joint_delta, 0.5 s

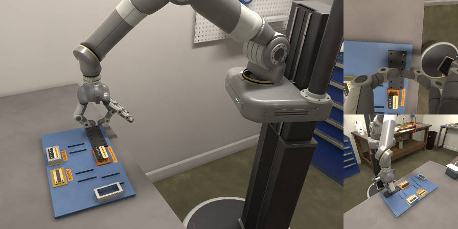R joints -19 51 -34 94 22 54 118, 646 -48 931, 0 0 -100, -95 -30 0, 6, tips 0 -16 158, 30 124 158, 0 14 160, -30 125 157. Torso joints 855. Base. Camera 514 966 1566, -13 -85 -51, -99 12 4

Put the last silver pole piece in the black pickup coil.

R548520515491527472463501t500500500i500501499m500499500r500500500 B500500500
